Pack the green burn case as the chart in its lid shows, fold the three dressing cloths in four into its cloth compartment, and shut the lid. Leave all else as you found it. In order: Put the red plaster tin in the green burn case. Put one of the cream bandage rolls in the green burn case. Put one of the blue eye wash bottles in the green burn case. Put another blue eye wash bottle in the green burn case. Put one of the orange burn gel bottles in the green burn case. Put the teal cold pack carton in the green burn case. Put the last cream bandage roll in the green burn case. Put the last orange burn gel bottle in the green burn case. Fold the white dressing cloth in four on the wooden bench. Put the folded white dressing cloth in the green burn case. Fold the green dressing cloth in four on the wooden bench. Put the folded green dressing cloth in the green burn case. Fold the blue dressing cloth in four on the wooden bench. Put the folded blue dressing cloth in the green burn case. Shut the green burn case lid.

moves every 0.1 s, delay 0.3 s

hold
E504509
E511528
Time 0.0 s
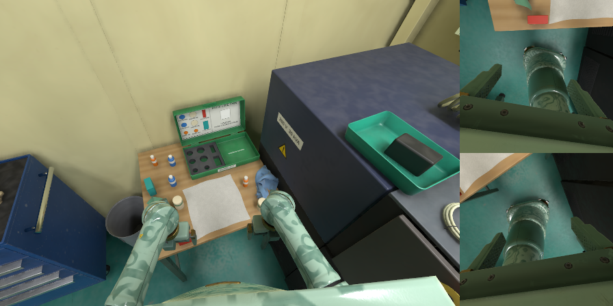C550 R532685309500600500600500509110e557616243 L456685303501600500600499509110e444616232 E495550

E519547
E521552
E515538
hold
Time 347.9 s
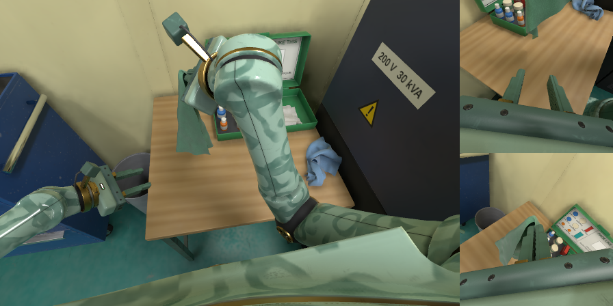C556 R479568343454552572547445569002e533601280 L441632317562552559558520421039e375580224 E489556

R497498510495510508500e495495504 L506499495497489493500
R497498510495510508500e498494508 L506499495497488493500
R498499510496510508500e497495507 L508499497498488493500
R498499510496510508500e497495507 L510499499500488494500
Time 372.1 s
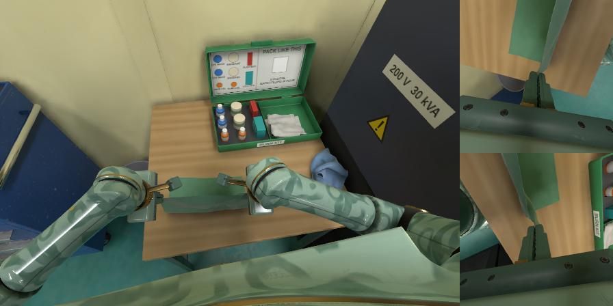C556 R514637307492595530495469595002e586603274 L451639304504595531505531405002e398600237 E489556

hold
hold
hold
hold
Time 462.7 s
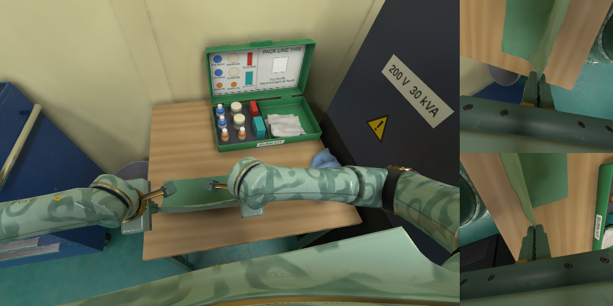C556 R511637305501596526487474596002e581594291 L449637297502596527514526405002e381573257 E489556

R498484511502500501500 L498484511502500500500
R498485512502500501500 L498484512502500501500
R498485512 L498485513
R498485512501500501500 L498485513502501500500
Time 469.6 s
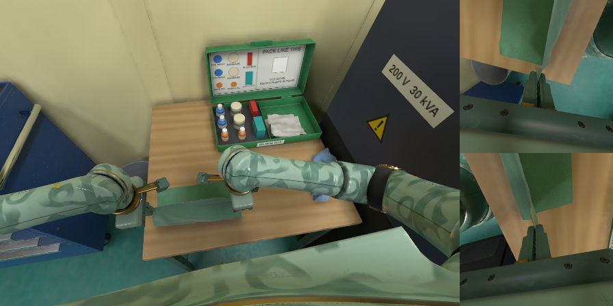C556 R505644307500600510485491598002e576595293 L444644297504599512515511402002e380571256 E489556

R499508511495500501500 L498508512495500500500
R499508511495500500500 L498508512495500499500
R498508511495500500500 L498508511495500499500
R498508509495500501500 L498508510495500499500
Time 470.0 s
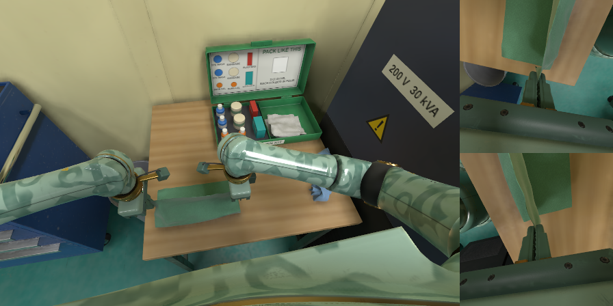C556 R505647312500600501485499599002e574594294 L443646302505600504515504401002e383571260 E489556

R499509508496500501500 L498508510495500499500
R499509508496500501500 L499509509496500499500
R499510508496500500500 L499510508496500500500
R499510507496501500500 L499510507496500500500
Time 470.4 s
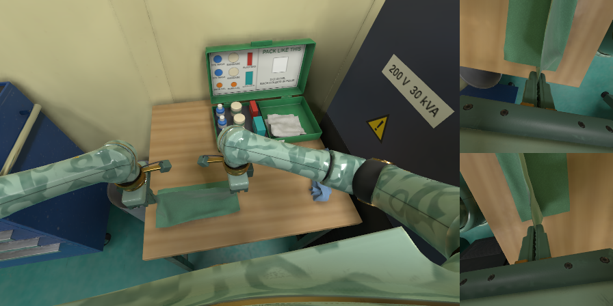C556 R504651317499600493485507599002e571594296 L442650307506600496515495401002e387573265 E489556

R499510506496501501500 L499510507496500500500
R499509506496500501500 L499510507497500499500
R499510506497500501500 L499510507497500499500
R499510506498500500500 L499510506497500499500
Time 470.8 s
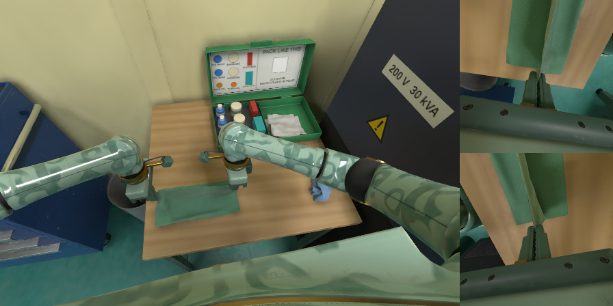C556 R503655320499599487486513598002e568594296 L441655311507599489515488402002e391575268 E489556

R499510505498500500500 L499510505497500500500
R500510504498500500500 L499510504498500500500
R500510503 L499510503498500500500
R499510502499500500500 L500510503
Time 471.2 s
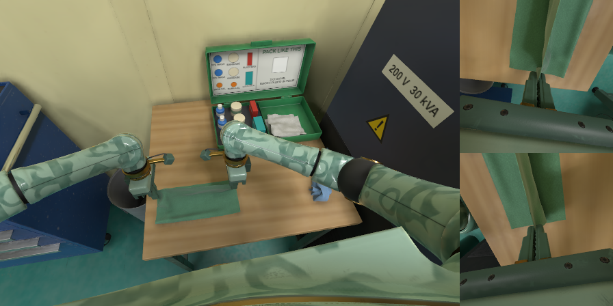C556 R503659322498598482486517598002e566594296 L441659314508599485515484402002e394576270 E489556

R500510502499500500500 L500510503499500500500
R500509502499500500500 L500510502499500500500
R500508501499500500500 L500508501
R500505501 L500505501
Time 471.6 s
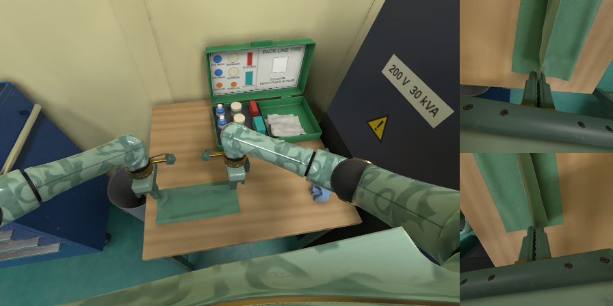C556 R503664324498598480486519597002e562595296 L441663315508598482515481403002e398578271 E489556

R500503501 L499503501500500500500
hold
L500500500
hold
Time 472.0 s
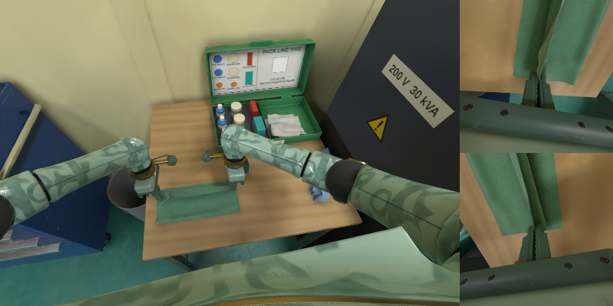C556 R503667325498598479486521597002e560595296 L441667316508598481515480403002e401580272 E489556

hold
R500500500500500500510 L500500500500500500510
R500500500500500500506 L500500501500500500506
L500500501500500500509
R500499501 L500499501
R499499503500500500510 L500499502500500500504
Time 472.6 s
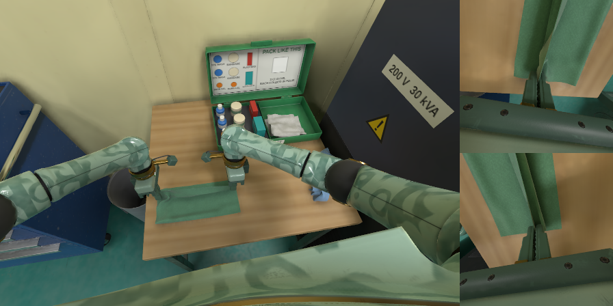C556 R503668325498598479486521597012e560595296 L440667316508598481515480403012e401580272 E489556

R499499503 L500499503
R500500503500500500511 L500500503500500500506
R500500503 L500500503
R499500503500500500505 L499499503500500500505
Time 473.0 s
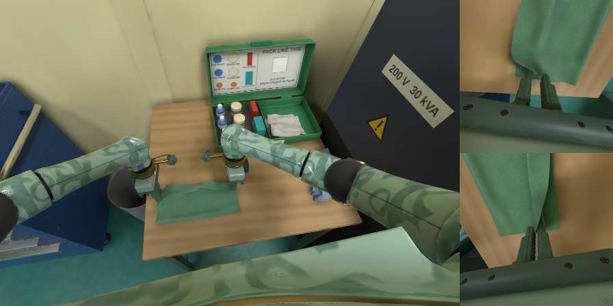C556 R503668326498598479486521597010e559595296 L440667317508598481515480403015e402580273 E489556

R499499503 L499499504
R500499503 L499500503
R500500503 L500500502
R500500502 L500500502
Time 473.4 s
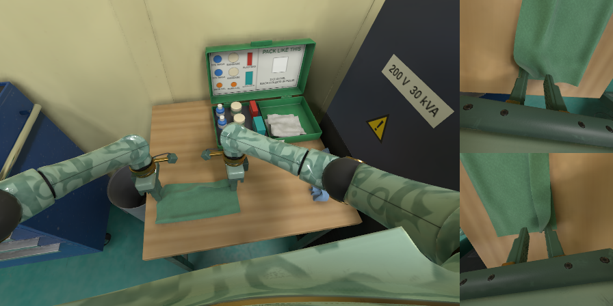C556 R502668327498598479486521597026e558594297 L440667318509598480515479403026e403580273 E489556

hold
hold
R500500500 L500499500
hold
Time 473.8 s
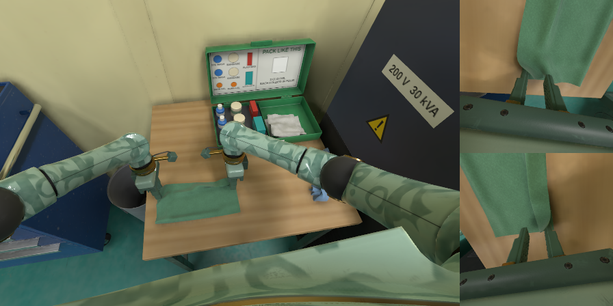C556 R502668328498598478486521597026e557594297 L440667320508598480515479403026e404580274 E489556

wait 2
R500497500 L500498500
R500495501 L499495501
R501492503 L499491502
R501489504 L499488503
R501485504 L498485503e494490504
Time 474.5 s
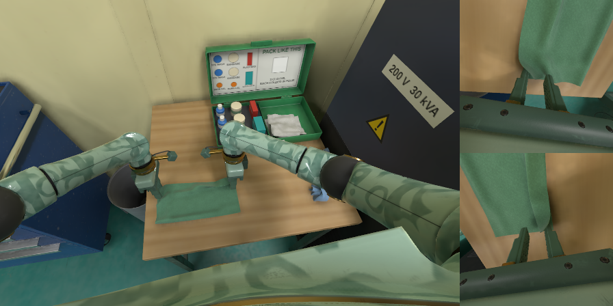C556 R502667329498598479486521597026e558594298 L440666320508598481515479403026e404580274 E489556

R501483504500499500504 L498483503500499500503
R500484504500497500500 L499484501501496500500
R499485504500494501503 L500486498502493500503
R497486504501490501500 L501487493503490499500
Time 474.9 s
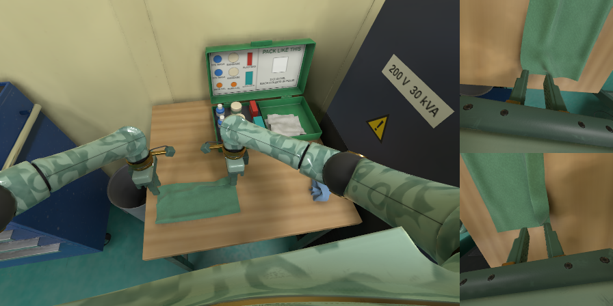C556 R502662330498598479486521597026e559593299 L439661321508598481515480403029e402578275 E489556

R495488503501487501503 L503489489503487499500
R493490502501484502500 L503490486504484499500
R493490502501483502500 L504491485504482499505
R493490501501482502500 L504491484505482499500
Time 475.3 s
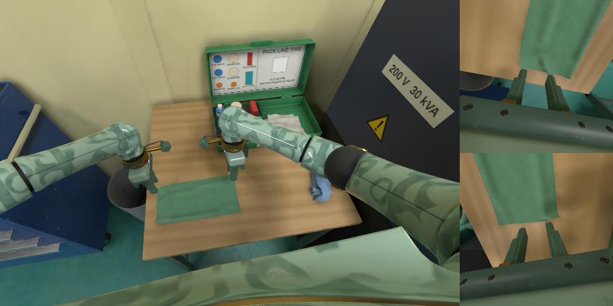C556 R502656332499598479475520595035e559590301 L439656320511598485526483405032e396574273 E489556

R493490501501482502505 L504492484505482500503
R493490502502482503500 L503491484505482499500
R493490503502482503500 L504491485505483499500
R494492502501484502500 L503492486504485499500
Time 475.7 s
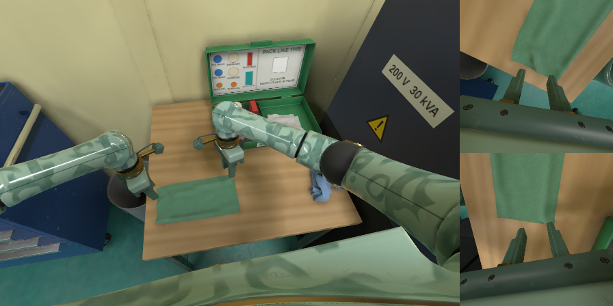C556 R499652333501598481452518586040e557589303 L441652314514599495549489414040e388573267 E489556

R495493501501487501500 L503494488503487500500
R496495501501491501500 L502495492502490500500
R497496501501494501500 L501497495502493500500
R499498500500497501500
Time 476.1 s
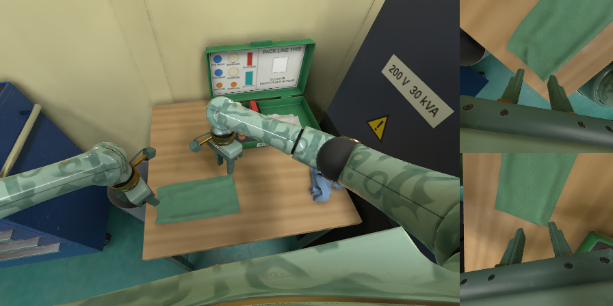C556 R496649334502599483432514572040e555587304 L442649308515599505568494427040e383572260 E489556

hold
R500500500500500500500 L500500499
hold
hold
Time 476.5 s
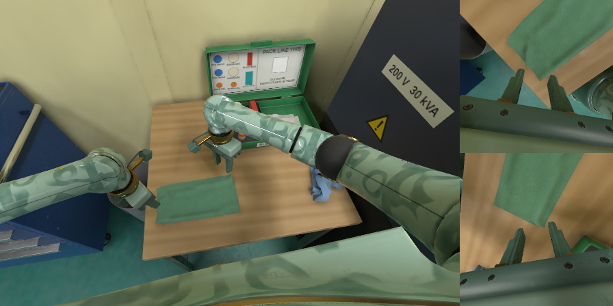C556 R495648334502599484426512566040e554586304 L443648306514599509574495433040e381572258 E489556

R499500499501498500500 L503500499500498500500
R496502499501496500500 L506502499501496500500
R492505499502492501500 L510504499502492500500
R489507499502489501500 L514506498503489499500
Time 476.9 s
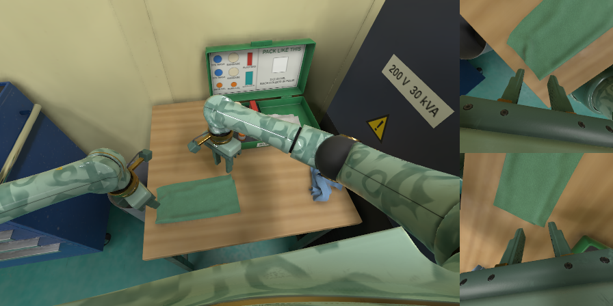C556 R495648334502599484426512566040e554586304 L443648306514599509575495434040e381572258 E489556

R486508498503486501500 L518508498504486499500
R484509498504484501500 L521509497505484500500
R483510498504484502500 L523510497505483500500
R483510498504484502500 L522510497505483499500
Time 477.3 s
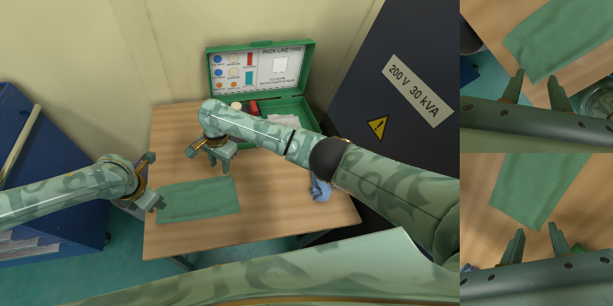C556 R491650334503599487418510557040e551587304 L447650305514598513582496443040e383574258 E489556

R483510498505483501500 L521510497505484499500
R482510498505483501500 L521509497505484500500
R482510498504483502500 L521510497505483500500
R483510498504483502500 L522510496505483499500e522519500
